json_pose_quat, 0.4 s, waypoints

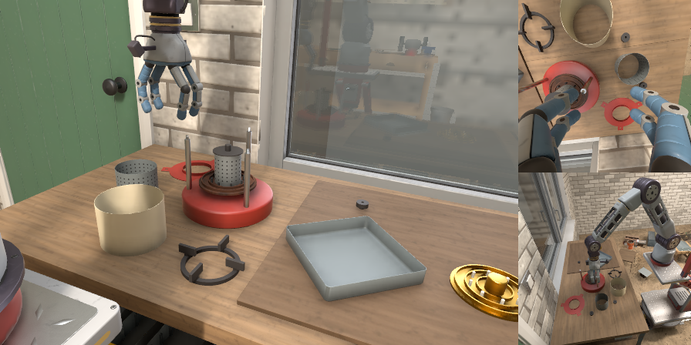R 758 125 221, 0 1 -100, 13 99 1, 74, tips 18 -45 146, 18 45 147, -18 47 146, -18 -46 146. Camera 119 -330 402, 86 33 -39, 38 -93 4
{"arm": {"position": [0.758, 0.125, 0.221], "rotation": [0.002, 0.064, 0.998, 0.004], "gripper": 0.074, "thumb": [0.018, -0.045, 0.146], "index": [0.018, 0.045, 0.147], "middle": [-0.018, 0.047, 0.146], "ring": [-0.018, -0.046, 0.146]}}

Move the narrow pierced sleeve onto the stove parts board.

{"arm": {"position": [0.781, 0.015, 0.211], "rotation": [0.003, 0.068, 0.998, 0.001], "gripper": 0.073, "thumb": [0.018, -0.045, 0.147], "index": [0.018, 0.042, 0.147], "middle": [-0.018, 0.042, 0.146], "ring": [-0.018, -0.043, 0.146]}}
